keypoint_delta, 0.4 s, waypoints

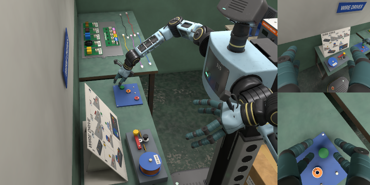R -108 993 1359, -38 90 19, 44 0 90, 46, tips 18 -31 131, 19 31 132, -19 31 131, -19 -31 131. L 174 545 546, -81 51 30, 29 -10 95, 112, tips 19 66 131, 19 -66 131, -19 -66 131, -19 66 131. Base. Camera 1056, 1 62 78, 100 -1 0

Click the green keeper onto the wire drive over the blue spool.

R499531499498500495501500504t500500500i500500500m500500500r500500500 L500500500500500500500500500 B500500500
